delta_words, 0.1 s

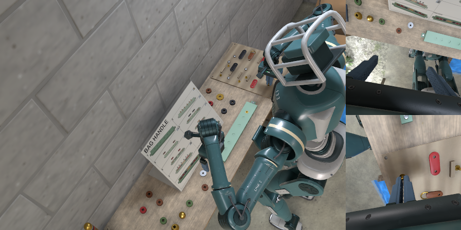R 230 1447 1145, -1 100 -1, -84 0 54, 4. L -69 1200 620, 0 100 0, 54 0 84, 110. Base. Camera 1493, -16 81 56, 98 19 0

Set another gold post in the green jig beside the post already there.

R left 24 up 8 near 29 tipaway 0 close 4 L right 0 B500500500
